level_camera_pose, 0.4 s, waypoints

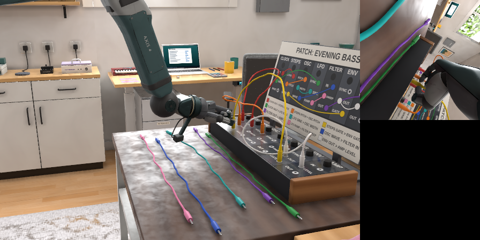R 165 296 1005, 95 29 -14, 15 0 99, 6, tips 17 32 106, 18 62 108, 7 44 73. Camera 1188, 0 28 96, 100 1 0
R541574501595529486515500599006t500500500i500500500m500500500

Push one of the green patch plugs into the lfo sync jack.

R536564502593534487514498599008t501498500i500501500m500500501
